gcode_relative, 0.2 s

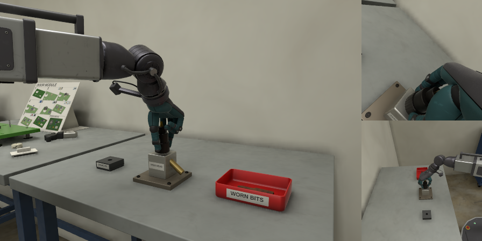R 666 -196 98, -2 0 -100, 99 17 -2, 32, tips 15 24 122, 24 71 123, 6 70 123, -8 28 67, -17 30 58. Base. Camera 132 -586 264, 84 52 -16, 52 -85 -2

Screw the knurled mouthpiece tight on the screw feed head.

G91 G1 X-0.3 Y0.6 Z-0.2 A-0.2 B0.0 C-23.6 S17.1
M100 (little) 0.6 1.2 -1.9
